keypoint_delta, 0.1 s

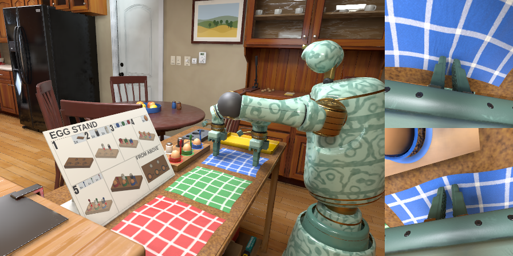R 136 459 1165, 0 100 0, 51 0 86, 12. L 307 459 1060, 0 100 0, 51 0 86, 13. Base. Camera 1252, 1 28 96, 100 -4 0

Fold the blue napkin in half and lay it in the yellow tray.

R501501498500499506496499499 L501501500496501494501501503
